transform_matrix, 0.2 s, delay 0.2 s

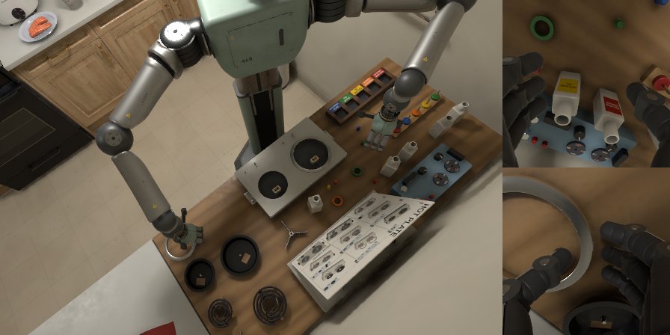R 526 -461 43, 0 -3 -100, 13 99 -3, 26, tips 0 -22 145, 23 21 146, 0 21 147, -23 21 147. L 392 343 186, 0 0 -100, -75 66 0, 73, tips 0 46 145, 23 -45 147, 0 -45 147, -23 -45 147. Base. Camera 826 -130 1204, -41 -1 -91, 26 96 -13
right matrix: -0.992 0.130 0.001 0.526 0.129 0.991 -0.026 -0.461 -0.004 -0.026 -1.000 0.043; gripper: 0.026; thumb: 0.000 -0.022 0.145; index: 0.023 0.021 0.146; middle: 0.000 0.021 0.147; ring: -0.023 0.021 0.147
left matrix: -0.663 -0.748 0.000 0.392 -0.748 0.663 0.002 0.343 -0.002 0.001 -1.000 0.186; gripper: 0.073; thumb: 0.000 0.046 0.145; index: 0.023 -0.045 0.147; middle: 0.000 -0.045 0.147; ring: -0.023 -0.045 0.147
base: 0.000 0.000 0.000

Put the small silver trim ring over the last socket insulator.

right matrix: -0.992 0.129 0.001 0.529 0.129 0.991 -0.028 -0.460 -0.004 -0.027 -1.000 0.019
left matrix: -0.663 -0.748 0.000 0.393 -0.748 0.663 0.001 0.343 -0.001 0.001 -1.000 0.185; gripper: 0.074; thumb: 0.000 0.047 0.145
